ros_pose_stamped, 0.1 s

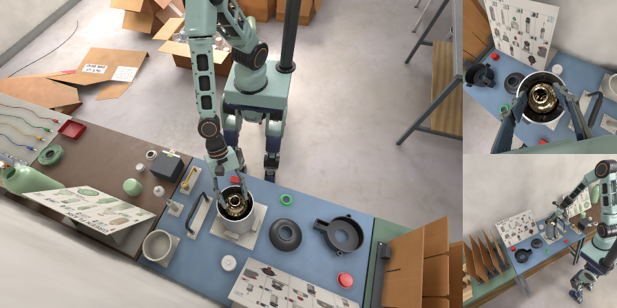R 542 42 265, 46 31 -84, 58 -81 2, 66. Base. Camera 809 174 1071, -47 -20 -86, -24 97 -9
pose: {position: {x: 0.5417, y: 0.0419, z: 0.2653}, orientation: {x: -0.911, y: -0.297, z: -0.276, w: 0.078}}
gripper: {position: 0.0662}
base: {forward: 0.0000, left: 0.0000, turn_left: 0.000}

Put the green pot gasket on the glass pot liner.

pose: {position: {x: 0.5375, y: 0.0436, z: 0.2817}, orientation: {x: -0.911, y: -0.297, z: -0.276, w: 0.079}}
base: {forward: 0.0000, left: 0.0001, turn_left: 0.000}
